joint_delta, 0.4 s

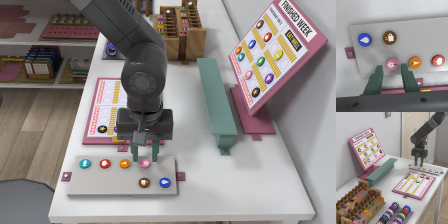R joints 14 51 87 0 42 84, 537 -184 41, 0 0 -100, -99 14 0, 32. Torso joints 479. Camera 482 -629 564, 17 73 -66, 98 -18 5

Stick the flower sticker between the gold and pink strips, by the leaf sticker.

R502505500497494500500
